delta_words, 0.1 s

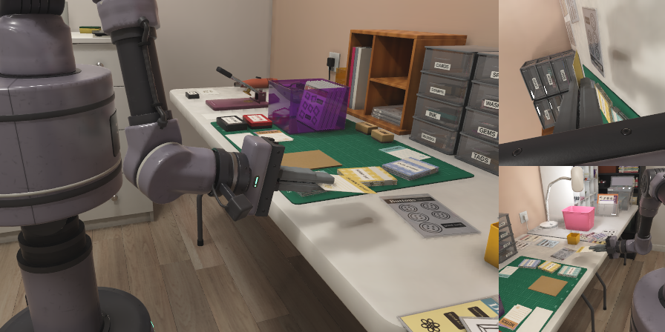R 124 254 586, 91 21 35, -20 98 -7, 1. Camera 1075, 1 37 93, 100 -2 0

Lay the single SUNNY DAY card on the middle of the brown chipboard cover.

R right 1 up 3 away 52 tipnear 1 tipleft 3 close 1
